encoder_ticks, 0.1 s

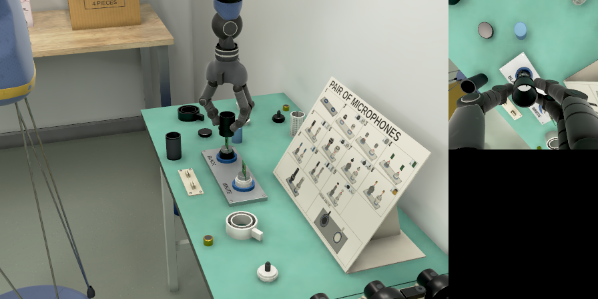R joints 106 34 -128 119 -59 -1 -146, 637 -171 930, -1 1 -100, 73 -69 -1, 35, tips 0 -29 176, 15 29 178, -15 28 178. Torso joints 796. Base. Camera 138 -1417 1576, 32 82 -48, 93 -37 0
3254,2433,597,3399,1380,2036,381,35,0,-29,176,15,29,178,-15,28,178,796,0,0,2048

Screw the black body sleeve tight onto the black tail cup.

3252,2434,596,3400,1382,2031,382,20,0,-24,175,15,24,177,-15,25,177,796,0,0,2048
